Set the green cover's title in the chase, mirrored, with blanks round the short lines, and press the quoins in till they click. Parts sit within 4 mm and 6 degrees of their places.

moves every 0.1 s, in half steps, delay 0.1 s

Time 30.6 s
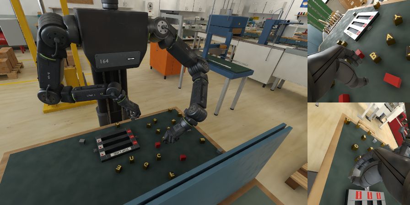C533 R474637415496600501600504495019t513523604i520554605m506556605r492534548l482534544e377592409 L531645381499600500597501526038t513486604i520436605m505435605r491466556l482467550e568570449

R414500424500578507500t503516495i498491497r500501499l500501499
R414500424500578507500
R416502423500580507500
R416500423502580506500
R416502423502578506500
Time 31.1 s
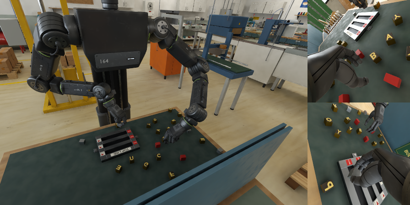C533 R458637401493600506583509445019t514524604i520555605m506556605r492535547l482535543e366581419 L531645381499600500597501526038t513486604i520436605m505435605r491466556l482467550e568570449

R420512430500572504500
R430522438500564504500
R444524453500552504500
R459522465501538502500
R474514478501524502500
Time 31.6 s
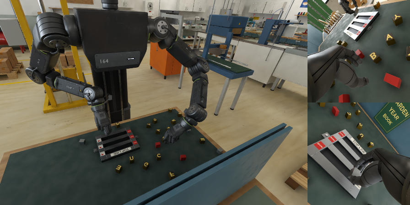C533 R444640388494599510551512415019t514524604i520555605m506556605r492535547l482535543e364576426 L531645381499600500597501526038t513486604i520436605m505435605r491466556l482467550e568570449

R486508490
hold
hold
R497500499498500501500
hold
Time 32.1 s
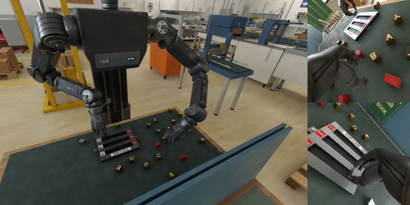C533 R442641387494599511545513411019t514524604i520555605m506556605r492535547l482535543e364576427 L531645381499600500597501526038t513486604i520436605m505435605r491466556l482467550e568570449

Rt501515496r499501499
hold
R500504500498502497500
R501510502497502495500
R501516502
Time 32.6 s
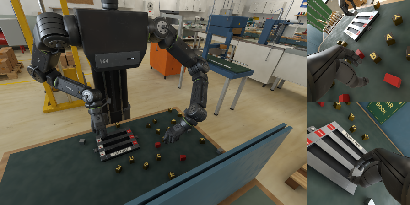C533 R442642386495599510544511411019t513523605i520555605m506556605r491536547l482535543e364576427 L531645381499600500597501526038t513486604i520436605m505435605r491466556l482467550e568570449

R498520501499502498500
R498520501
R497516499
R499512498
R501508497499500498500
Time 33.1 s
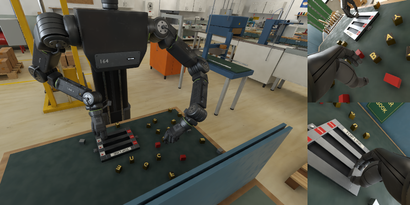C533 R442645386496599510544510411019t513523605i520555605m506556605r491536547l482535543e365577427 L531645381499600500597501526038t513486604i520436605m505435605r491466556l482467550e568570449

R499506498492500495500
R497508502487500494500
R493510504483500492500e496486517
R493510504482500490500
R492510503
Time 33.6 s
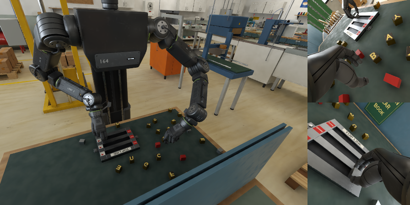C533 R442647386500600502544501410019t514523605i520554605m506555605r491536547l482535543e365575430 L531645381499600500597501526038t513486604i520436605m505435605r491466556l482467550e568570449

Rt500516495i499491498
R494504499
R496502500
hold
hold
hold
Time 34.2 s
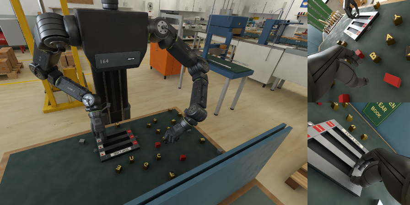C533 R441648386502600499544498410019t513523605i520555606m506556605r491536547l482535543e365574430 L531645381499600500597501526038t513486604i520436605m505435605r491466556l482467550e568570450

Rt500508498i499495499m500497499 L515480486499494498500
R497502499t500499500i500499500m500499500 L536464468499488498500
Ri500501500m500501500 L562464444500480500500
R497498499t500498500i500502500m500502500 L582476424500474500500
R497476499t500498500i500502500m500502500 L595490414500468500500
R503454501500498500500t500497500i500503500m500503500 L600496408500466500500
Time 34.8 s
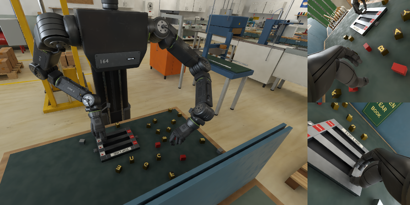C533 R441648386502600499544498410023t514521605i520557606m506558605r491536547l482535543e364574431 L541640372499600500593501536038t513486604i520436605m505435605r491466556l482467550e569569445

R525450503500488500500t499493500i500508499m500508500r500499503l500500502 L602498407499466498500
R554458503500474500500m500506500l500499503 L601500410499466498500
R593474505500454500500r500498506l501497504 L592510418499468498500
R623486507500440500500i500502500r500500504l501499504 L582520427499472498500
R643494509500428500500r500500502l500500503e568596402 L562526442499478498500
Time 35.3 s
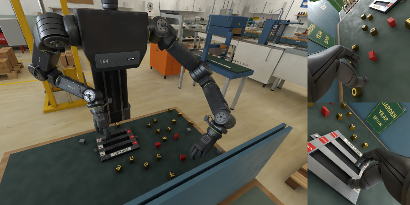C533 R451640387501600499557498418038t513514605i520565605m506564605r491534551l482533546e367580425 L561641355499600500583501556038t513486604i520436605m505435605r491466556l482467550e566572431

R653498510500424500500r500500502l500500502e586598389 L546526457501484497500
R655498509502422499500i500499500e603592383 L527518476
R656498510502422499500r500500502l500500501e616580381
R656498510502422499500r500500502l501500501e631566382 L503502498499498498500
R657496509500422500500e643550381
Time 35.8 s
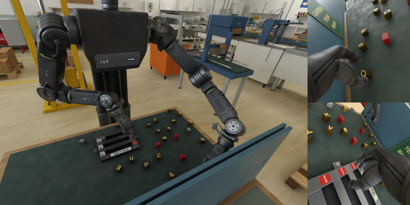C533 R481640388501600500590499456038t513514605i520564605m506564605r491534554l482533549e387597404 L568645348500600500578500563038t513486604i520436605m505435605r491466556l482467550e563573423

R657496509500420500500
R655498509500422500500
R642506507500428500500
R625516506502438499500
R598522504502452499500
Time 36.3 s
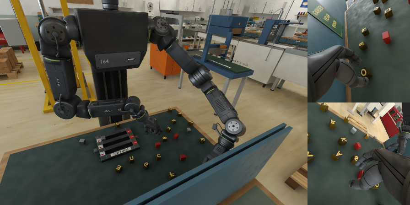C533 R511641390500600499600500506038t513514605i520564605m506564605r491534555l482533550e416601384 L569645347500600500577500563038t513486604i520436605m505435605r491466556l482467550e563573423

R571522504502464499500
R542516502
hold
hold
hold
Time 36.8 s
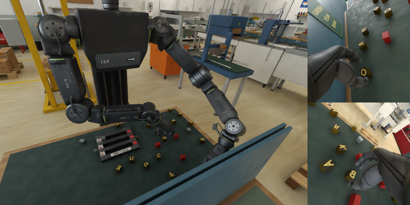C533 R522645390500600500597500525038t513514605i520564605m506564605r491534555l482533550e426599379 L569645348500600500578500563038t513486604i520436605m505435605r491466556l482467550e563573423

hold
hold
R497512502500498500500t500505500i500495500m500495500
R497524502500496500500
R497530502t500505500i500495500m500495500
R497526502t500505500i500495500m500495500
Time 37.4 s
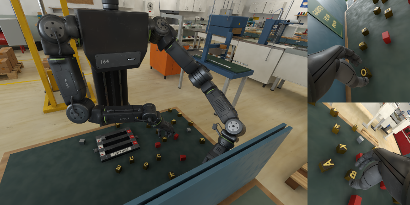C533 R523647390500600500596500526030t513518605i520560605m506560605r491534555l482533550e427599378 L569645348500600500577500563038t513486604i520436605m505435605r491466556l482467550e563573423

Rt500505500i500495500m500495500
R497508502t500505500i500495500m500495500
Rt500505500i500495500m500495500
Rt500503499i499498499m499499499
Rt501510497i499496498m499497498r500500499l500500499
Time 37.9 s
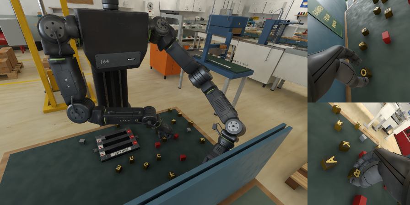C533 R523650390500600500596500527021t513522605i520555605m505555605r491534555l482533550e427599379 L569645348500600500577500563038t513486604i520436605m505435605r491466556l482467550e563573423

Rt501515495i499494498m499494497r500500497l500500498
Rt501516495i499493498
R498496501t501515496m500493498l501500498
R498478501t501514496r500500498l501500498
R494456502500502500500i499492498r500500498
R474432500500512500500r500500498l500500498
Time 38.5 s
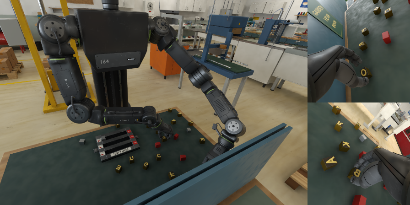C533 R523647390500600500596500527019t513523604i520555605m505555605r492534552l483533547e426599378 L569645348500600500578500563038t513486604i520436605m505435605r491466556l482467550e563573423

R445422499499526503500
R409438498499546503500r500500498l500500498
R380462498499562506500
R363482497500572507500
R356492497500576507500r500501498l500501499
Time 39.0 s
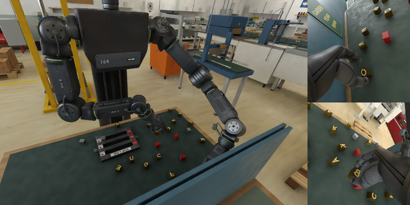C533 R506637390498600500600502497019t513523604i520555605m505555605r492534549l482533544e410601387 L569645348500600500578500563038t513486604i520436605m505435605r491466556l482467550e563573423

R351498497500576507500
R350500495500576507500
R350500495503578508500
R350500495503578508500
R349500497503578508500
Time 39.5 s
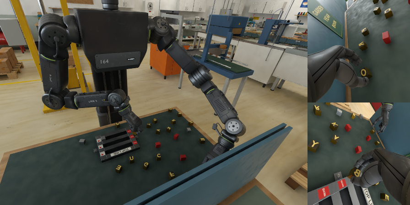C533 R478637389494600505585507448019t513523604i520555605m505555605r492535548l482534544e385596405 L569645348500600500577500563038t513486604i520436605m505435605r491466556l482467550e563573423

R351500497503576508500
R361508498502570506500
R377518497502562506500
R405524499502548503500
R429522500502536503500
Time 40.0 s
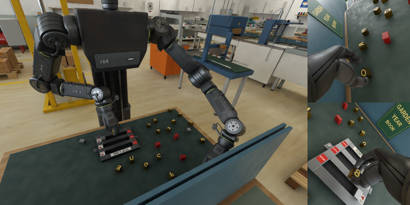C533 R452639389494599510553511416019t513523604i520555605m505555605r492535548l482534544e368584419 L568645348500600500578500563038t513486604i520436605m505435605r491466556l482467550e563573423

R455516500
hold
hold
R497500502498502501500
R497500502
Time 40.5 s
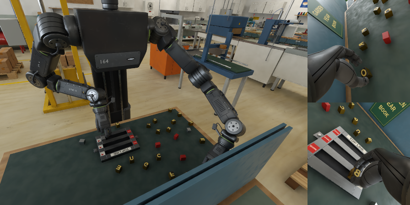C533 R447641389494599511545512412019t513523604i520555605m505555605r492535548l482534544e365581421 L569645347500600500578500563038t513486604i520436605m505435605r491466556l482467550e563573423

hold
L498498501
hold
hold
R499500503
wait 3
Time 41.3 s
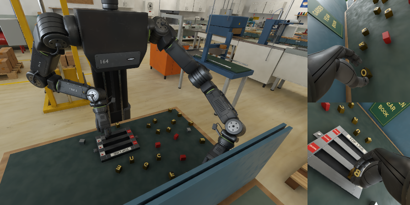C533 R447641389494599511545512411019t513523604i520555605m505555605r492535548l482534544e366581421 L569645347500600500578500563038t513486604i520436605m505435605r491466556l482467550e563573423

hold
R498504501499500498500 L499510498500496500500t500495500i500505500m500504500
R498510501498498497500 L501522494500494500500
R498516501 L501528494500494500500t500495500i500505500m500504500
R498520501498498497500e498502489 L499524498t500496500i500505500m500504500
R498520501 L498516501t500496500i500505500m500504500
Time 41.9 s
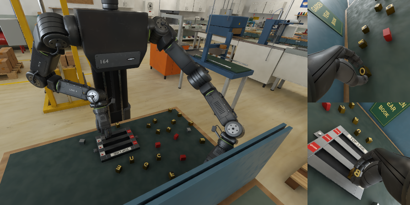C533 R447643389495599510546511412019t513523604i520555605m505555605r492535548l482534544e365581421 L569649347500600500576500565027t513480604i520442605m505440605r491466556l482467550e561574420

R498516501499500498500 Li500505500m500504500
R499510498 Lt500501500i500505500m500504500
R501508497 Li501500500m500504500
R499506498493500497500 Li500499500m500504500
R497508502487500494500 Lm500505500
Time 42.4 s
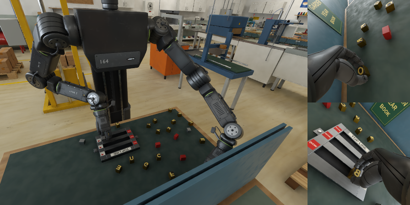C533 R447646388496600509546509412019t513523604i520555605m505555605r492535548l482534544e366581420 L569650347500600500576500565023t513481604i520445606m505445605r491466556l482467550e560574420

R494508506483500492500 Lt500495499i499504499m500501499
R493510507482500490500 L498494501t500488498i499507499m500502499r500500498l500500498
R492508505 L500478500t501483496i499509498m500504498
R492506503492500495500 L498460501m500506498r500500497l501500498e523482521
R493504500 L498460501t501485496i499510497m500508497l501500498
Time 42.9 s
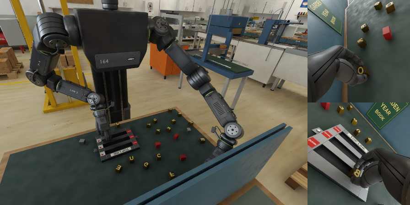C533 R446648389501600499546499411019t513523604i520555605m505555605r492535548l482534544e364579422 L569648347500600500576500566020t513478604i520446606m505446605r492466554l482467549e562573421

Lr500500498
Lr500500498l500500498
Li499509497r500500498l500500498
hold
Lr500500498l500500498
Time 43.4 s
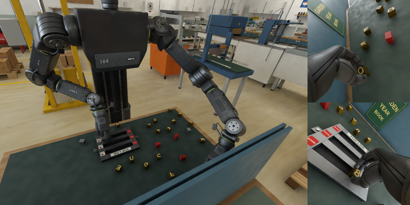C533 R446648388501600498546498411019t513523604i520555605m505555605r492535548l482534544e364579422 L569645347500600500576500565019t512479604i520447605m506446605r492466551l482467546e563572423

Rt500511498i499495499m500495498r500501499l500501499 L495492503500502500500
Rt500504499i500498499m500498499r500501500l500501500 L471468511500512500500
R497500502t500499500i500501500m500501500r500499500l500500501 L443446522501524497500t502484496r500499498l500499499
Rt500499500i500501500m500501500r500499500l500499501 L405448537501540497500
R497498502t500498500i500502500m500502500l500499500 L373466550502554496500
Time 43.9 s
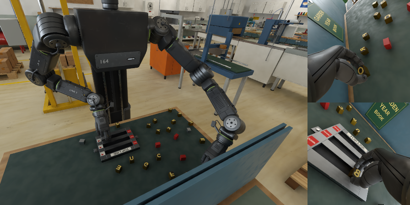C533 R446648388501600498546498411022t513521605i520556605m505556605r492534548l482534544e364578422 L562639349501600500582499557019t512479604i520447605m506446605r492466548l482466544e566570428

R498476501t500498500i500502500m500502500 L352484558503564498500
R496456500500498500500t500495500i500506500m500506500r500500501l501500501 L342494560503568498500t503484495r500499499l500499499
R485448498500486500500t500494500i500507500m500507500r500500503l501499502 L340496561502570496500
R468458494500470500500r500499503l501499504 L340498561502570496500e487514491
R449474490500450500500r500500505 L340498561501570497500e483516480
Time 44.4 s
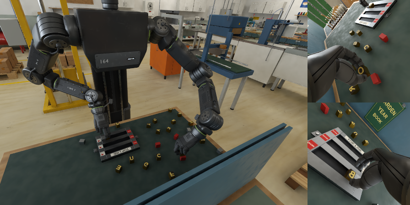C533 R444642388501600498551498414035t513516605i520563605m505563605r492534550l482533546e360575420 L533637360504600500599496516019t513479604i520447605m506446605r492465547l482465543e566572431

R432486486500432500500r500500504 L339498560501570497500e484508463
R420494482501422502500l500500501 L337498561501570497500e481506448
R416498480501418502500r500500502l500500501 L337498561501570497500e477500430
R414502481501416502500r500500502l500500501 L341498563501572497500e470498415
R417508481501416502500l500500502 L344498564498572497500e457496402
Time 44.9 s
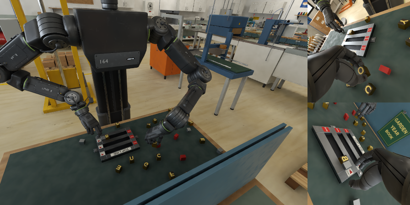C533 R430640385501600499586498450037t513514605i520564605m505564605r492534554l482533548e344559391 L501637372507600497595493470019t513479604i520447605m506447605r492465547l482465543e561573421

R422516485502422503500 L345498565498570497500e444494389
R430522487502432503500 L345498565498570497500e425494382
R446522489501448502500 L343498566498570497500e404492374
R460518492500462500500 L346500564498570497500e385496381
R475512497500478500500 L359508558496564498500e376506406
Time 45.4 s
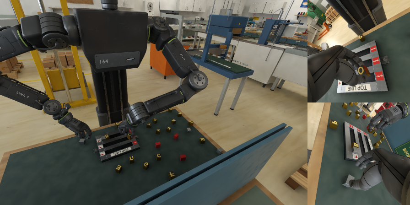C533 R417644382500600500600500492037t513514605i520564605m505564605r492534555l482533550e342547372 L471637384507599493570490430019t513479604i520447605m506447605r492465547l482465543e546572398

L377516552497556499500
L404520542497544499500
L430520532497532499500
L458514520498520501500
hold
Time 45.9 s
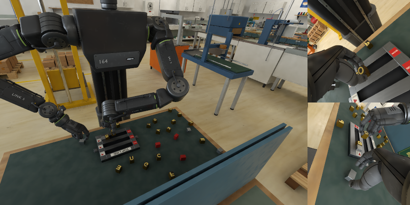C533 R415645382500600500600500497037t513514605i520564605m505564605r492534555l482533550e343547371 L452641391506599489546488412019t513479604i520447605m506447605r492465547l482465543e527575389

hold
hold
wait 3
R504498502 L502498503
R505498504
R505498504500498500500
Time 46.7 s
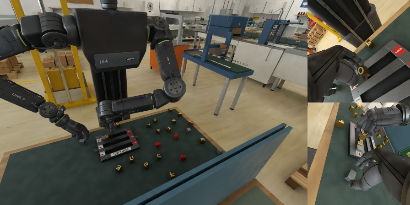C533 R415645382500600500600500496037t513514605i520564605m505564605r492534555l482533550e343547371 L451641392505599489545488411019t513479604i520447605m506447605r492465547l482465543e526576389

L502500503
L502500503
hold
hold
R499512503t500503500i500497500m500497500 L499504503503500501500
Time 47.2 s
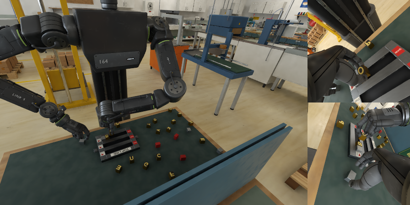C533 R416645382500600500600500497037t513514605i520564605m505564605r492534555l482533550e343547371 L451641392505599489545488411019t513479604i520447605m506447605r492465547l482465543e526576389

R499524503498498501500t500505500i500495500m500495500 L497510502504500500500
R499530503t500505500i500495500m500495500 L497516502
R500526500t500505500i500495500m500495500 L498520501503500501500
R501516502t500504500i500495500m500495500 L501520502
R501508502t500504500i500495500m500495500 L502518503
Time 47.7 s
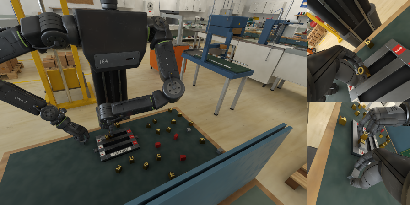C533 R415649382500600500600500498024t513520605i520557605m505558605r492534555l482533550e343550372 L450644392505600492545490411019t513479604i520447605m506447605r492465547l482465543e525577390

Rt500504500i500495500m500495500 L500512504
Rt500500499i500497500m500499500 L499508506
Rt500506498m500498499 L499506503504500502500
Rt501512497i499496499m500495498r500500498l500500498 L500506500510500505500
Rt502517496i499494498m499493497l501500498 L501508497517500508500
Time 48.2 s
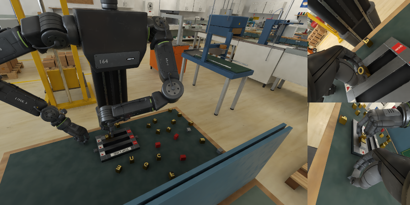C533 R415650382500600500600500498020t513522604i520555606m506555605r492534555l482533550e344551372 L450647392504600494545493411019t513479604i520447605m506447605r492465547l482465543e524578391

R501496502t502515496r500500497 L501510494518500510500
R502478503t501515496i499492497m499492497l501501498 L500508496514500508500
R502460503r500500498 L498506497
R502462503r500500498l500500498 L497502499
R502474503
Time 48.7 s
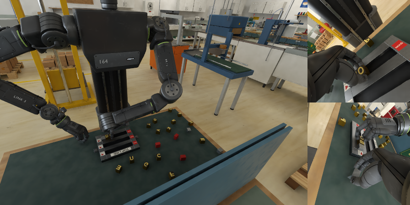C533 R415646382500600500600500498019t513523604i520554605m505555605r492534552l483533546e343547371 L450648391499600503545503411019t513479604i520447605m506447605r492465547l482465543e523580392

Rr500500498l500500498
hold
Rr499500498l500500498
hold
R501494502 Lt501488497i499507498m499505498r500499500
R503472501500502500500r500501499l500501499 L499500503t500496499i499502499m500502499r500499500
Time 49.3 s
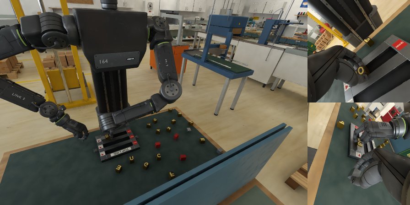C533 R416644382500600500600500498019t513523604i520554605m505555605r491534549l482533544e343546370 L450648391499600503545503411019t514479604i520447605m506447605r492464547l482465543e522580392

R506448501500506500500 Lt500501500i500499500m500499500r500501500
R512450500501510502500 Lt500501500i500499500r500501500
R514468500501514502500 L501496502t500502500i500498500m500498500
R521486499501518502500r500501499l500501500 L501476502t500502500i500498500m500497500e508484486
R525494498499522503500 L505454504t500505500i500493500m500494500r500500501l500500501e518466472
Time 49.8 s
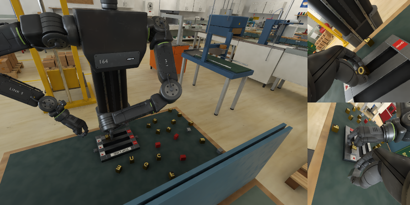C533 R417637382499600500600501491019t513523604i520554605m505555605r492535548l482534543e342542368 L450648391499600503545503411025t514481604i520444606m506444605r492465547l482465543e523579392

R532496499499528503500 L525448517500498500500t499506500i500491500m500492500r500502502e542460476
R540498496500536504500 L550456534t499504500r500501505l501502504
R553498495500550504500 L585474555500494500500r500501504l501503504
R566498492502562506500 L612486571500494500500l501502504
R575498491503570508500 L628494582500492500500m499499500r500500502l500500503
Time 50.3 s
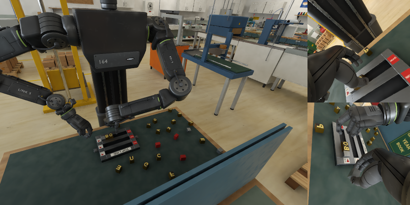C533 R425637380497600502593504465019t513523604i520554605m505555605r492535547l482535543e343552377 L460640397499600502547502412038t513486604i520436606m506436605r492466552l482468547e537573392

R579498490504572507500e541614590 L634498588500492500500
R579502490504574507500e559620597 L637498589499492498500r500500502l500500502
R575508488504574507500 L637498589499492498500
R569514489506568506500 L637498589499492498500r500500502
R561518492505560504500 L636502587499492498500
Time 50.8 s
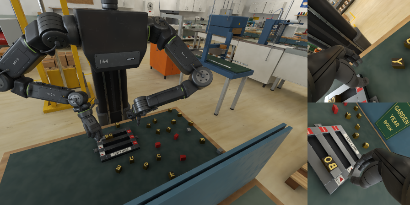C533 R440638377494600507565510424019t513523604i520554605m505555605r492535547l482535543e354575395 L487640414499600501552501415038t513486604i520436606m505436605r492467554l482467550e562566410

R551516494504548502500 L624510580500492500500
R536514496502534503500 L609520571500494500500
R521508499501520502500 L585526555
L562526541501496497500
L535518525
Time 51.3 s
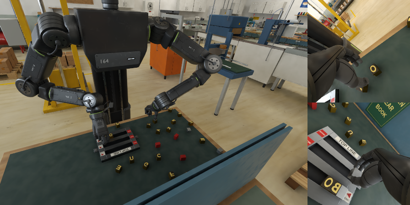C533 R448641377494599511545512412019t513523604i520554605m505555605r492535547l482535543e365585405 L508643427499600500556500417038t513486604i520436606m505436605r492466555l482467550e574558430

L517510513
L506504506
hold
hold
hold
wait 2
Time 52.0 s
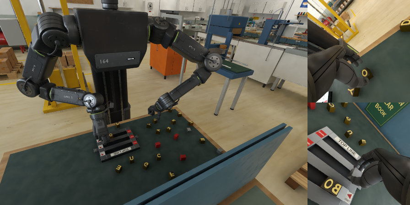C533 R448641377494599511545512412019t513523604i520554605m505555605r492535547l482535543e365585405 L511645428500600500556500417038t513486604i520436606m505436605r492466555l482467550e575558432

R497500499 L497500499
R496500498 L496500498
hold
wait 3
R500504500500498500500 L498512501500498500500t500495500i500506500m500505500
R503510501497496499500 L499524498500496500500
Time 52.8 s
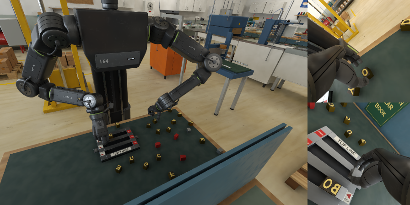C533 R447641376494599511545512412019t513523604i520554605m505555605r492535547l482535543e365585405 L510645428500600500556500417038t513486604i520436606m505436605r492466555l482467550e574558432

R503518501 L499528498t500495500i500506500
R501520502 L499526498498496501500t500496500i500506500m500505500
R498520501 Lt500496500i500506500m500505500
R498516501 Lt500496500i500506500m500505500
R499512498 Lt500496500i499507500m500505500
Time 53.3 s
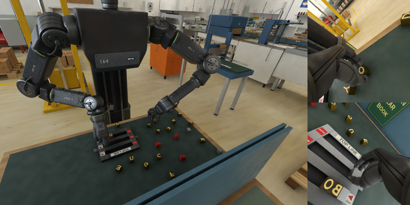C533 R448645376494599510547511412019t513523604i520554605m505555605r492535547l482535543e365585405 L510649428499600500558500419023t513480604i520445606m505444605r492466555l482467550e573560431

R501508497 Lt500501500i499501499m500502500
R499506498493500497500 Lt500494499i499504499m500502499
R497506502489500493500 Lt501487497i499506498m500504498r500500498l500500498
R496510505483500492500 Lt502483495i499508497m500505497l501500498
R494512506482500490500t500515496m500493497r500501499 L500496500r500500497
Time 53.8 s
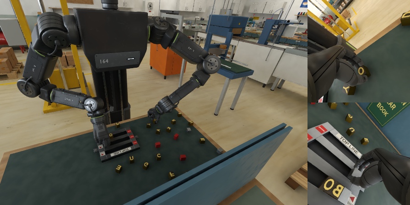C533 R448646376496600506547507412019t513522604i520554605m505554605r492535547l482535543e365584406 L510650428499600500559500419020t512479605i520447606m505446605r492466554l482467549e573560432

R493510504 L498480501t502484496i499509498m500507498l501499498
R492506503492500495500 L498462501i499510497r500500498
L498462501r500500498l500500498
hold
R497500499 Li498509497r500500498l500500498
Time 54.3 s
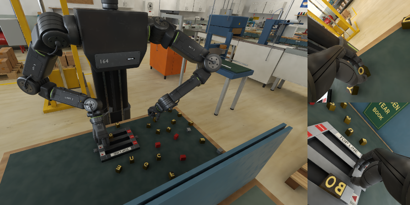C533 R447648376500600499547499412019t512522604i520554605m505554605r492536547l482535543e364583408 L510645428499600500559500419019t512479605i521448606m505446605r492466551l483467546e575558433

hold
Lr500500498l500500498
hold
Rt500512497i499494499m500495498 L496494498
Rt500504499i500498499m500498499 L478470488499502498500r499499499l500499499
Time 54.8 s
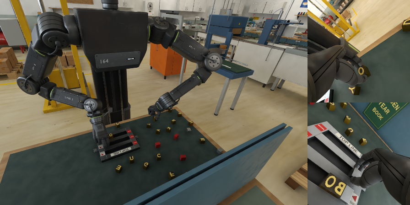C533 R447648376500600499547499412019t512522604i520554605m505554605r492536547l482535543e364583408 L510644428499600500559500419019t512479605i520448605m505446605r492467549l482467544e575557433

R498502501t500499500i500501500m500501500 L454446472498504497500
Rt500499500i500501500m500501500 L423450454496506498500
R497498499t500498500i500502500m500502500 L399468438495508496500
R497476499t500498500i500502500m500502500 L384486429495510496500r500499499l500499500
R493454497500498500500t500494500i500506500m500506500r500499501l500500501e483490487 L376494427492510495500
